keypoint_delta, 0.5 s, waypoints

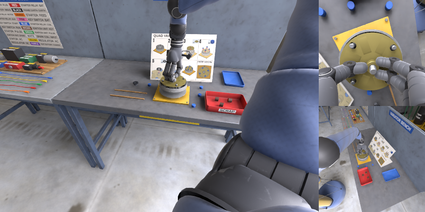R 77 387 712, -3 100 -7, -56 -7 -83, 15, tips 0 -20 158, 15 17 161, -15 17 161. Base. Head -43 39. Camera 483, 0 63 78, 100 0 0

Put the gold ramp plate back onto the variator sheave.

R500501500505500509493499492t500495500i500506500m500505500
